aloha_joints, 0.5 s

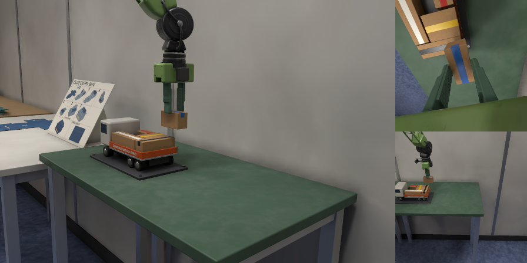R joints -2 32 108 0 39 66, 795 30 171, 1 0 -100, 89 45 1, 36. Torso joints 645. Base. Camera 563 -960 313, 29 94 -19, 96 -29 3
[-0.042, 0.558, 1.891, -0.005, 0.684, 1.145, 0.34, 0.645, 0.000, 0.000, 0.000]

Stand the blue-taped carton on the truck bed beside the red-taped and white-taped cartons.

[-0.166, 0.496, 2.050, -0.006, 0.596, 1.293, 0.25, 0.645, 0.000, 0.000, 0.000]
